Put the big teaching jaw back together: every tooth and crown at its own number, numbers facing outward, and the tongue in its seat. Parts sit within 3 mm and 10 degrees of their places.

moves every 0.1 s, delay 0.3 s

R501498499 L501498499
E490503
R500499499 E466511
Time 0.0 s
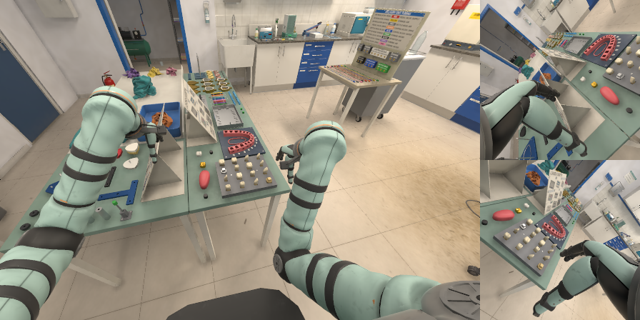C544 R536599341500600499482501598080t513490603i518589604m503590605e533615280 L438585349500600500518500402081t513510603i518411604m503410605e408589280 E489541

E433522
E402533
E380541
E372543
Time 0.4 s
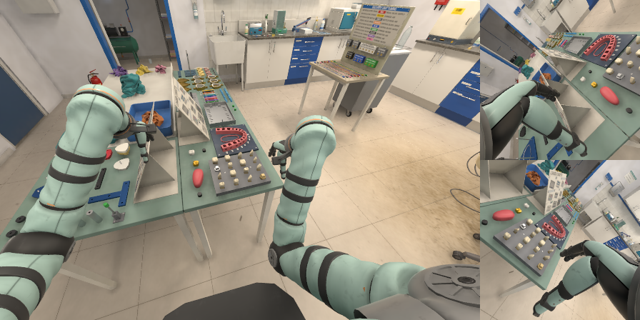C545 R531599343500600499477501597080t513490603i518589604m503590605e531614282 L432585346500600499523499403081t513510603i518411604m503410605e406589276 E487542

E380541
E404533
E439521
hold
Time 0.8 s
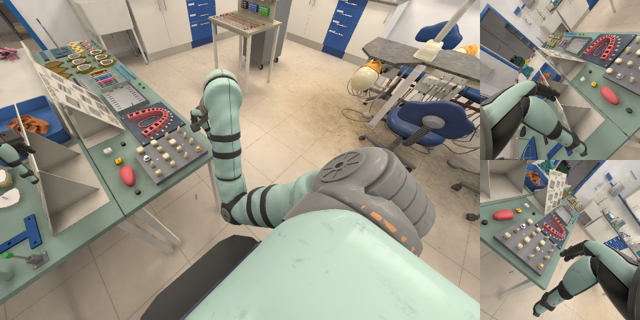C554 R474596347500600499435501576080t513490603i518589604m503590605e503611292 L386582304500600500565499424081t513510603i518411604m503410605e394586230 E459551

hold
hold
hold
hold
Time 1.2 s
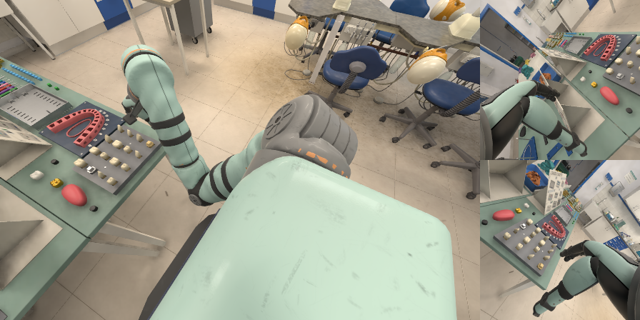C560 R436594333500600499413501550080t513490603i518589604m503590605e481609291 L367580263500600500587499450081t513510603i518411604m503410605e400584196 E440558

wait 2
B500497501
B501491503
B502483507
L503498503 B503475510
B505468512
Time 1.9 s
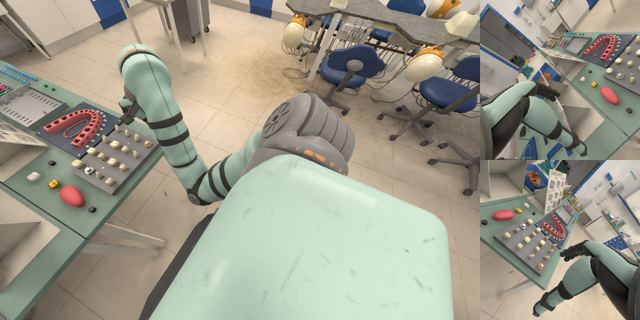C560 R436594333500600500413501549080t513490603i518589604m503590605e481609291 L367580262501600500587499451081t513510603i518411604m503410605e401584196 E439558

B506462514
B506455517
B507450519
B508445521
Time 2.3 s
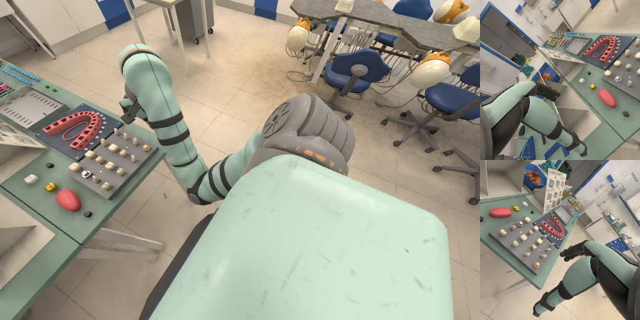C559 R436594333500600500413501549080t513490603i518589604m503590605e481609292 L367580262500600500587500451081t513510603i518411604m503410605e401584197 E439558

B508440522
B508437523
B509435525
B510432526
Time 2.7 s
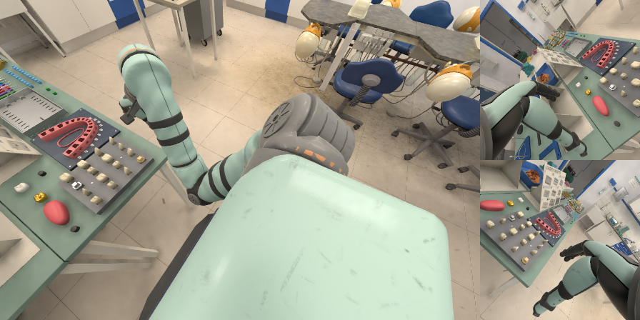C560 R436594333500600500413501549080t513490603i518589604m503590605e482609294 L367580262501600500587500451081t513510603i518411604m503410605e402584198 E439558

B510431526
B510432526
B510432525
R501498499 B510433525
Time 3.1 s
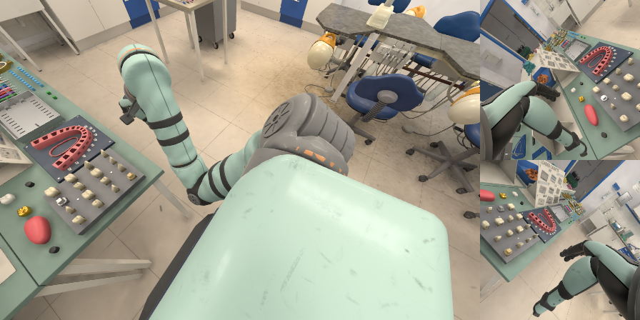C560 R435594333500600499413501549080t513490603i518589604m503590605e482609295 L367580262500600500587500451081t513510603i518411604m503410605e402584198 E439558

B509436524
B508440523
B508444521
B508448520
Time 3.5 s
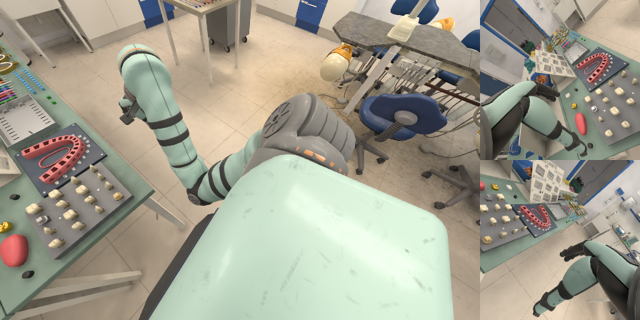C560 R435594332500600499413501549080t513490603i518589604m503590605e481609291 L367580262500600500587499451081t513510603i518411604m503410605e400584195 E439558

B507454518
B505460515
B504467512
B504473510
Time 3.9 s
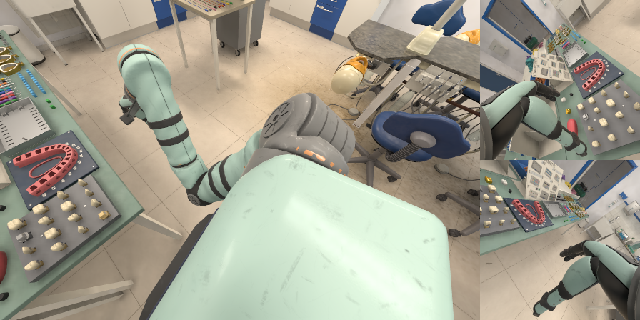C560 R435594332500600499413501549080t513490603i518589604m503590605e481609292 L367580262500600500587500451081t513510603i518411604m503410605e401584197 E439558

B503480507
B501489504
B500495502
B502494503
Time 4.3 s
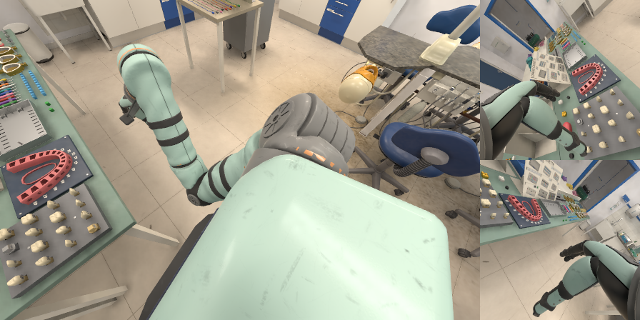C560 R435594332500600499413501549080t513490603i518589604m503590605e480609290 L367580261500600500587500451081t513510603i518411604m503410605e400584194 E439558

B506486506
B510476510
B513466513
B517458516
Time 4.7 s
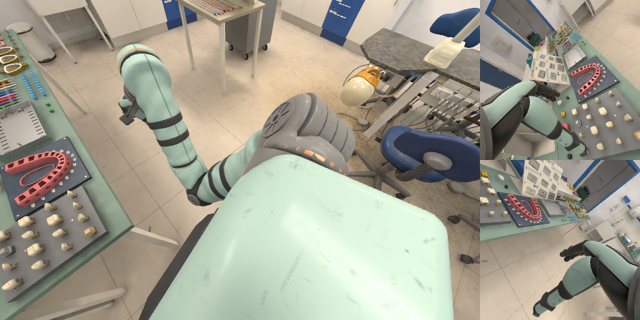C560 R436593332500600500413501549080t513490603i518589604m503590605e481609291 L367580262500600500587500451081t513510603i518411604m503410605e401584196 E439558

B520452519
B522446522
B523442524
B524441524
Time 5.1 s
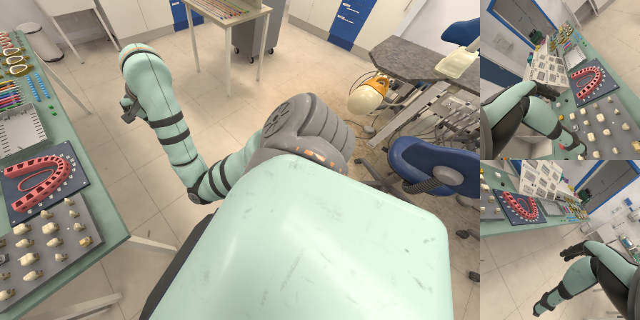C559 R436594334500600499413501549080t513490603i518589604m503590605e481609293 L367580263500600500587499451081t513510603i518411604m503410605e401584197 E439558

B525440524
B524441524
B523444523
B521448521
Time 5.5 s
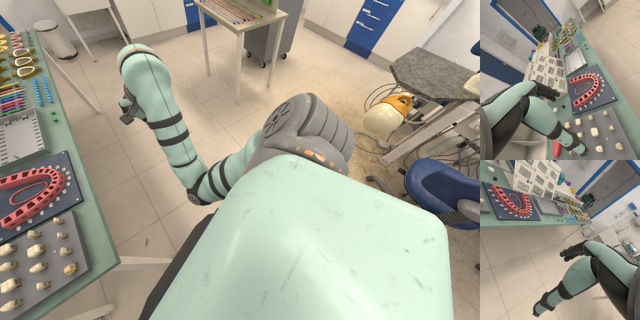C560 R435593333500600500413501549080t513490603i518589604m503590605e481609291 L367580262501600500587500451081t513510603i518411604m503410605e401584196 E439558

B518454518
B515461515
B512470512
B508480509
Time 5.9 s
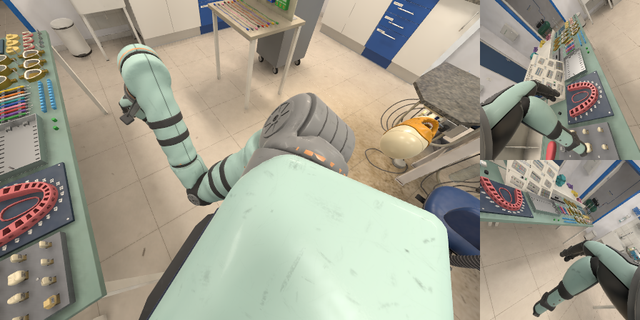C560 R436594332500600499413501549080t513490603i518589604m503590605e481609289 L367580261500600499587499451081t513510603i518411604m503410605e400584194 E439558

B504489504
B503496501
B505496502
B510491504
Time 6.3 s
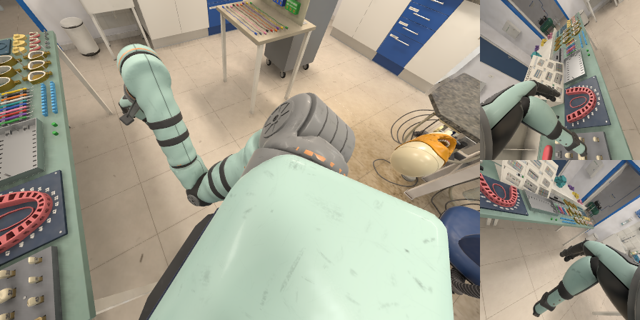C560 R436594332500600499413501549080t513490603i518589604m503590605e480609288 L367580261500600499587499451081t513510603i518411604m503410605e400584193 E439558

B516486505
B522481507
B527477509
B531473510
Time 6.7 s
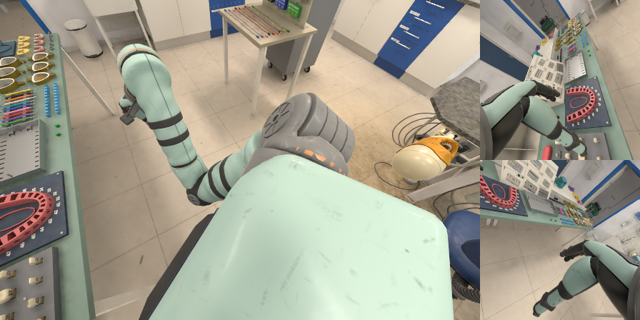C559 R435593333500600500413500549080t513490603i518589604m503590605e481609293 L367580262500600500587500451081t513510603i518411604m503410605e400584198 E439558

B536469511
B540465513
B543462514
B546460515
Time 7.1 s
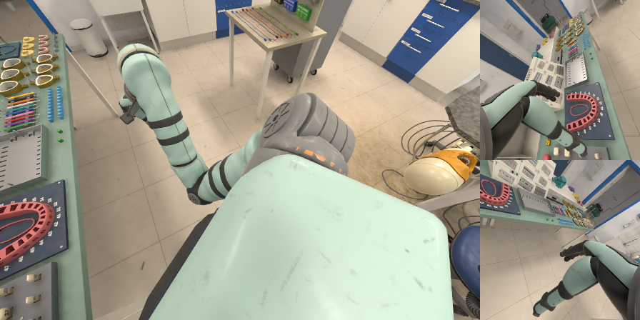C560 R435594333500600499413501549080t513490603i518589604m503590605e481609291 L367580262500600500587499451081t513510603i518411604m503410605e400584196 E439558

B549458516
B551456517
B552455517
B552455517
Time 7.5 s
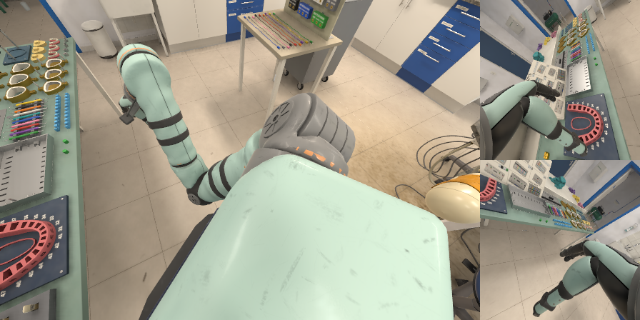C560 R435593333500600500413501549080t513490603i518589604m503590605e479609295 L367580262500600500587500451081t513510603i518411604m503410605e400584199 E439558

B553454517
B552455517
B551456517
B549457516
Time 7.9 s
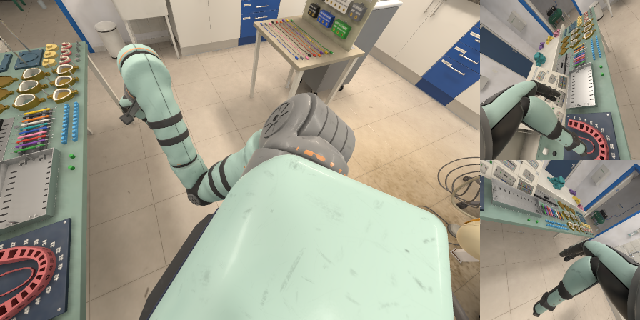C560 R435594332500600499413501549080t513490603i518589604m503590605e481609291 L367580262500600500587499451081t513510603i518411604m503410605e401584195 E439558

B547459515
B544462515
B541465514
B537468512
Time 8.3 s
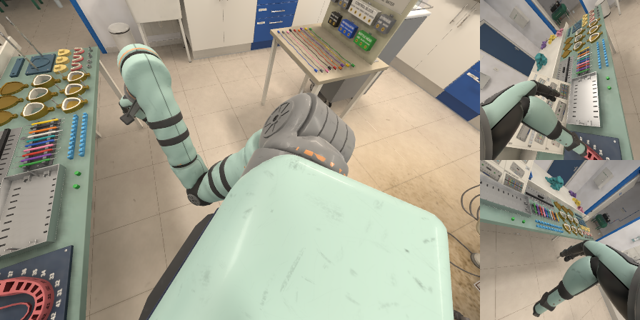C560 R436594332500600499413501549080t513490603i518589604m503590605e481609290 L367580262501600500587499451081t513510603i518411604m503410605e401584195 E439558

B533471510
B528476509
B522480508
B517484506
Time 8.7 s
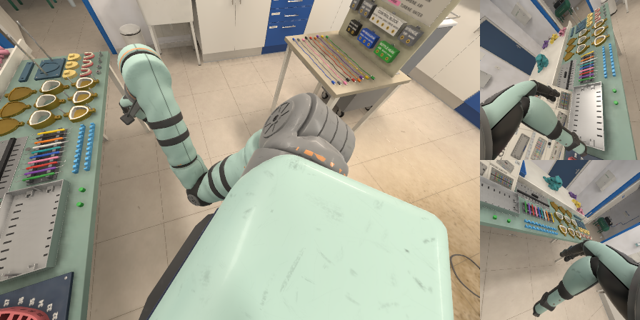C560 R436594332500600499413501549080t513490603i518589604m503590605e480609292 L367580261500600500587499451081t513510603i518411604m503410605e400584196 E439558

B512489504
B507494502
hold
hold
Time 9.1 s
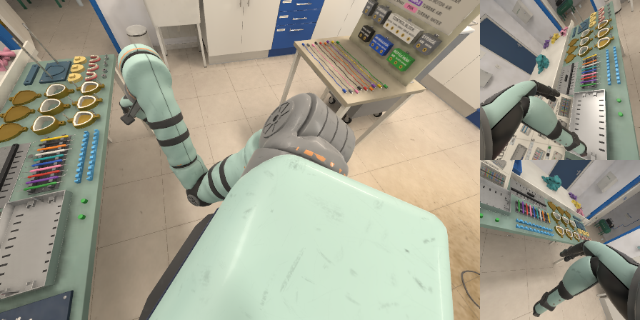C560 R436594332500600499413501549080t513490603i518589604m503590605e481609290 L368580261501600499587499451081t513510603i518411604m503410605e401584195 E439558

hold
hold
hold
hold
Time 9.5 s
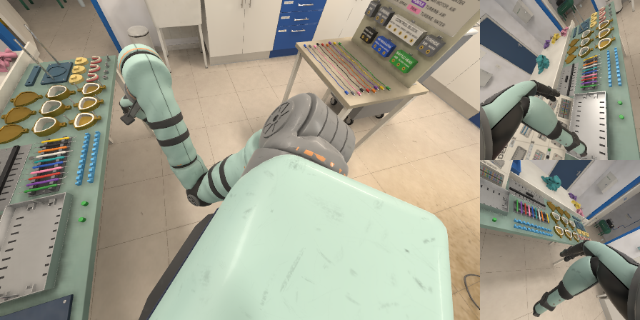C560 R436594332500600499413501549080t513490603i518589604m503590605e481609290 L367580261500600500587499451081t513510603i518411604m503410605e401584195 E439558

hold
hold
hold
R501500499 L501500499e496497495
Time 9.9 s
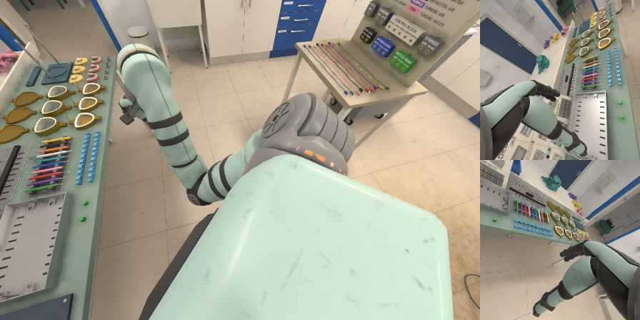C560 R436594332500600499413501549080t513490603i518589604m503590605e481609291 L367580262500600500587499451081t513510603i518411604m503410605e401584195 E439558

R501506500e503509508 L501506500e487489483
R501512500e500515505 L501512501e480483474
R501514500e493515496 L501513500e478478473
R500511500e491511493 L501510499e482474476
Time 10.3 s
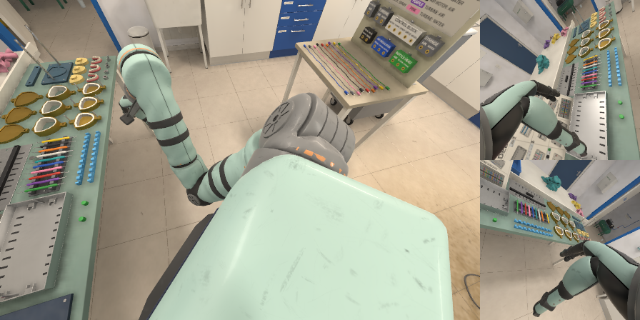C560 R436594332500600499413501549080t513490603i518589604m503590605e481609291 L367580262500600500587500451081t513510603i518411604m503410605e400583194 E439558

R501505499e494505496 L501503499e487469480
R502499499 Le493475487
hold
hold
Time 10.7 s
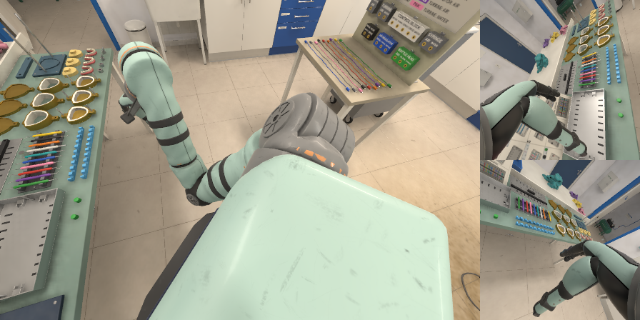C560 R438594331500600499413501549080t513490603i518589604m503590605e482609289 L369580261500600499587500451081t513510603i518411604m503410605e394568182 E439558

hold
L501499500
E506499
E523497
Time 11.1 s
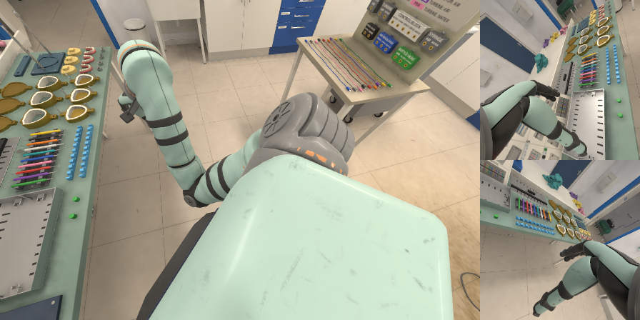C560 R438593331500600499413500549080t513490603i518589604m503590605e481609288 L369579261500600500587500451081t513510603i518411604m503410605e392560179 E439558

E548494
E576491
E603488
E626486
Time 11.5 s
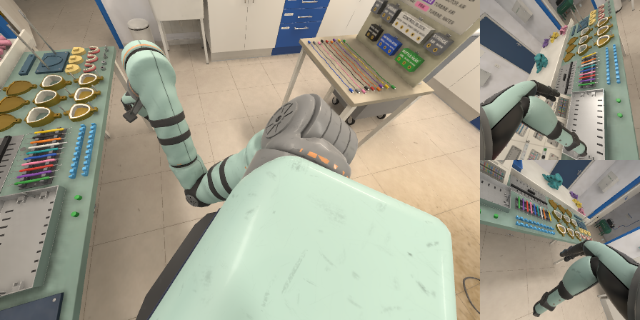C560 R441593333500600499415501552080t513490603i518589604m503590605e483609289 L370580264501600500586499448081t513510603i518411604m503410605e391561182 E441558

E645483
E658482
E666481
E666481
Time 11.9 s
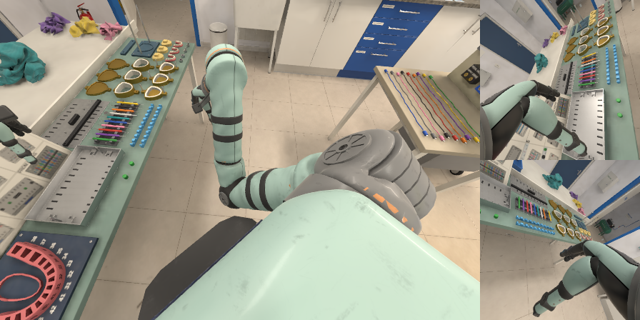C559 R477594346500600499436501577080t513490603i518589604m503590605e503609291 L388580304500600500564499423081t513510603i518411604m503410605e380561220 E460556

E661481
E649483
E633485
E610487
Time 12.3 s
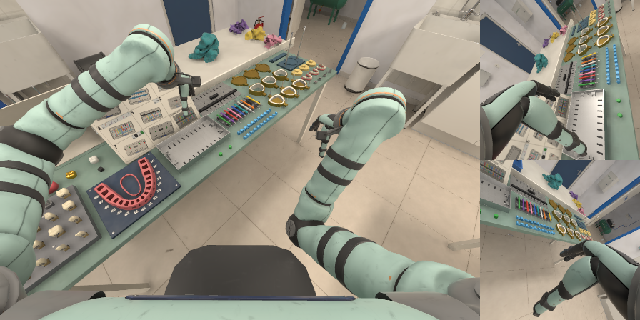C555 R566595327500600499510501600080t513490603i518589604m503590605e544611269 L473581360500600499491499400081t513510603i518411604m503410605e408562307 E505550

E584490
E554493
hold
hold
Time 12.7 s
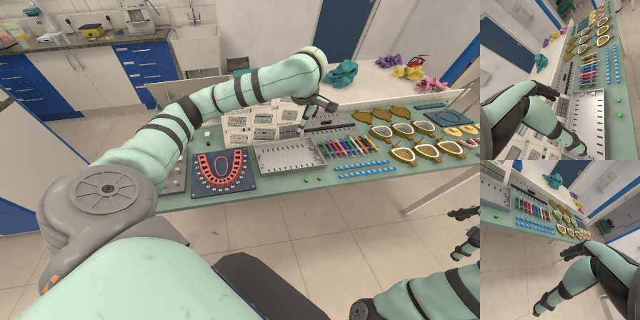C550 R609597270499600500565501576080t513490603i518589604m503590605e559612236 L553583351500600499435499424081t513510603i518411604m503410605e469564345 E541546

hold
hold
hold
hold
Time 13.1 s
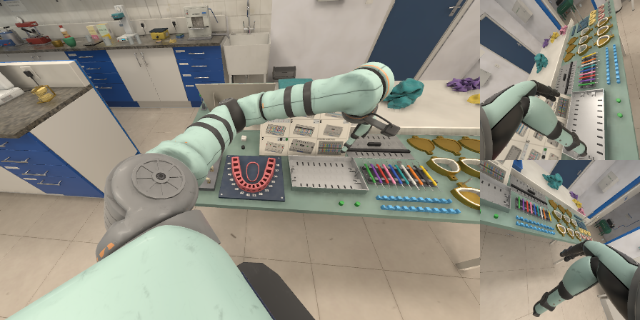C548 R615597249499600500578501562080t513490603i518589604m503590605e559613224 L575584339500600500422499437081t513510603i518411604m503410605e490565348 E551545

hold
Lm500501500
Li499500500m500513500
Li497500500m500540488
Li496500500m501547471
Li496500500m502536460
Lm502516468
hold
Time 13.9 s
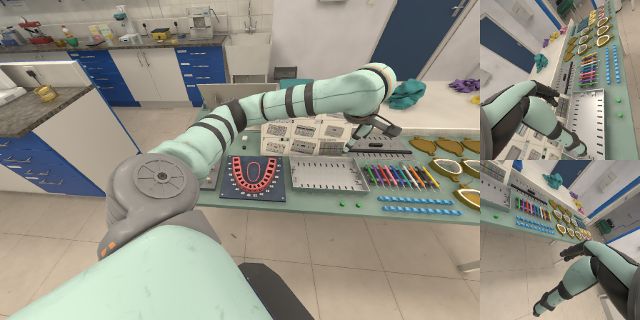C548 R615597248499600500578501562080t513490603i518589604m503590605e559613224 L575584338500600500422499438079t513510603i517411604m503427604e491565348 E552545

hold
hold
L499499499
L498502498499501500500
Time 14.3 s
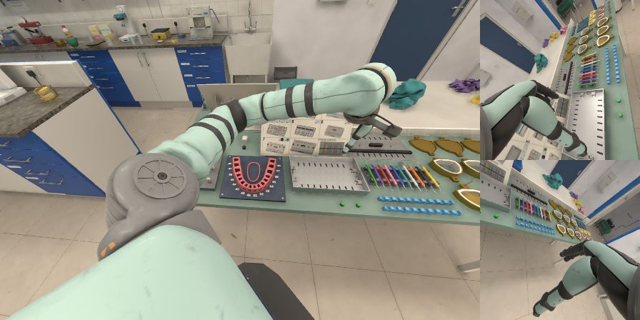C548 R615597248499600500578501562080t513490603i518589604m503590605e559613224 L575584338500600500422499438060t513511603i513412604m505463563e491565348 E552545

L497507497496502500500
L495512496494502499500e493517498
L492518496491503499500e490526496
L489523496489503499500e486531494
L486527497487503498500e481536492
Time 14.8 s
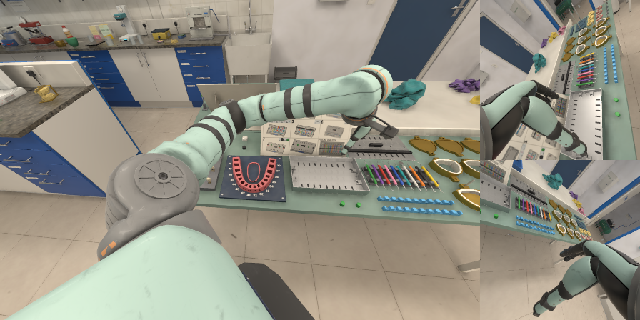C548 R615597248499600500578501562080t513490603i518589604m503590605e559613224 L575586338500600497421498439060t513510603i513412604m505463563e490566348 E552545

L482530498486502496500e475540488
L477532501485501495500e469542484
L471533504485500494500e463542480
L465536507486497493500e457542475
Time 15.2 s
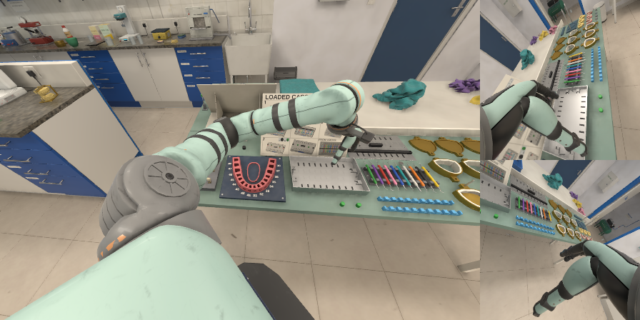C548 R615597248499600500578501562080t513490603i518589604m503590605e559613224 L571594336501599483419491443060t513510603i513412604m505463563e483579346 E552545

L458537512487494493500e452539469
L450536516489492493500e448535464
L441537519492489493500e444529458
L431536520496486494500e441521454
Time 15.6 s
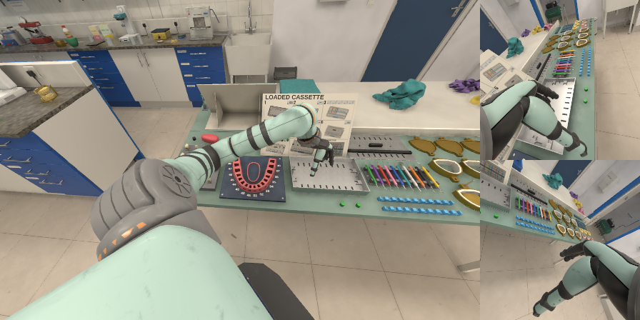C548 R615598248499600500578501562080t513490603i518589604m503590605e559613224 L560609337509592461417485446060t513510603i513412604m505463563e466598337 E552545

L421534521499484496500e440512450
L412530520502483499500e442503447
L405524517505483503500e445493446
L401518513508484506500e448485447
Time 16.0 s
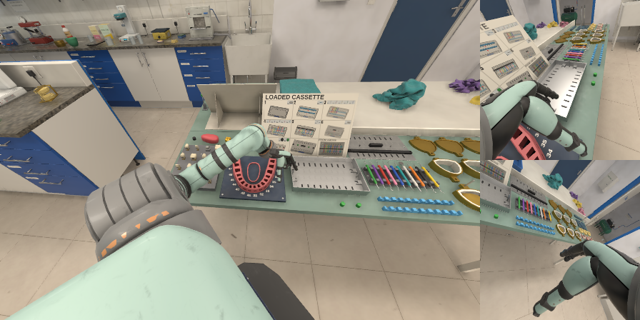C548 R615597248499600500578501562080t513490603i518589604m503590605e559613224 L533628346529582451426487434060t513510603i513412604m505463563e441611318 E552545

L399510508510485508500
L399501504511486511500
L403494499511487514500
L409489494510490516500
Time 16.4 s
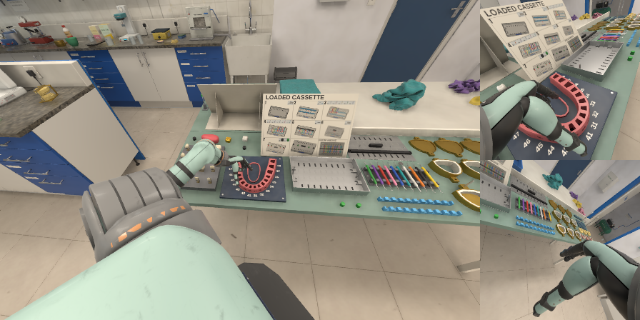C548 R616598249499600500578501562080t513490603i518589604m503590605e560613224 L492639355538586466445491417060t513510603i513412604m505463563e416609294 E552545

L418483490509492517500
L429480489508494516500
L443480489506495515500e487472474
L457482491504496512500e490476481
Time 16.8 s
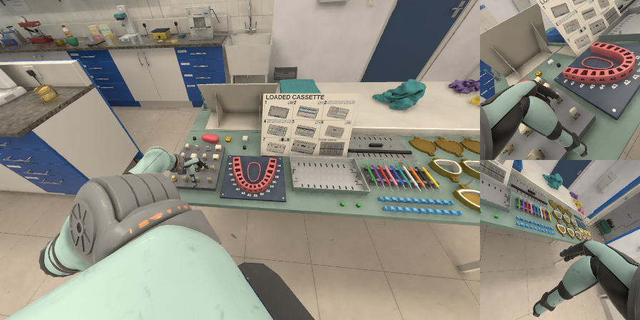C548 R616597249499600500578501562080t513490603i518589604m503590605e560613224 L453639357528595485462497407060t513510603i513412604m505463563e401596273 E552545

L470486493503498509500e494483487
L484492496502499505500
L495496498
L500498499500500501500
